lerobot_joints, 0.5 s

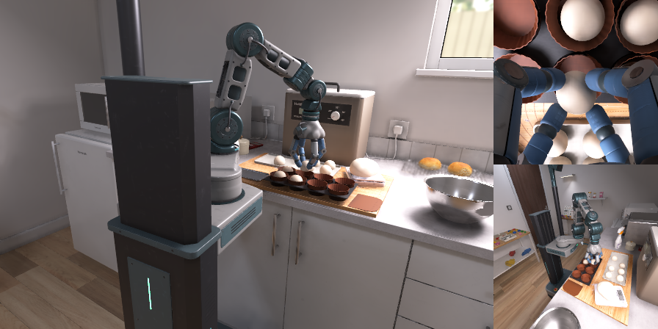R joints -27 71 7 120 0 53 -85, 436 -145 943, 0 0 -100, 75 66 0, 37, tips 0 -27 157, 27 0 158, 0 29 157, -27 0 157. Torso joints 581. Base. Camera -632 -446 1281, 85 43 -31, 46 -89 2
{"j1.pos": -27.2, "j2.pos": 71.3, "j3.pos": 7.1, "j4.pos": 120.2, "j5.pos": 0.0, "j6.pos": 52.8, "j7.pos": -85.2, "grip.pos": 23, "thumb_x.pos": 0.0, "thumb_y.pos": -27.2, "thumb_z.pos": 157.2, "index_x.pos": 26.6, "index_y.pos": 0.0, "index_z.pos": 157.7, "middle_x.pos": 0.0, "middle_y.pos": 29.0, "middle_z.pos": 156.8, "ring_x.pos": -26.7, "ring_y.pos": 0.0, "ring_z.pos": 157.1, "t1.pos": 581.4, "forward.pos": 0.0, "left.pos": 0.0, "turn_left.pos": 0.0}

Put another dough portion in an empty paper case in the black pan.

{"j1.pos": -27.3, "j2.pos": 71.3, "j3.pos": 9.4, "j4.pos": 121.9, "j5.pos": 0.0, "j6.pos": 48.7, "j7.pos": -85.0, "grip.pos": 14, "thumb_x.pos": 0.0, "thumb_y.pos": -25.6, "thumb_z.pos": 155.9, "index_x.pos": 22.3, "index_y.pos": 0.0, "index_z.pos": 156.3, "middle_x.pos": 0.0, "middle_y.pos": 25.6, "middle_z.pos": 155.8, "ring_x.pos": -21.2, "ring_y.pos": 0.0, "ring_z.pos": 155.5, "t1.pos": 581.4, "forward.pos": 0.0, "left.pos": 0.0, "turn_left.pos": 0.0}
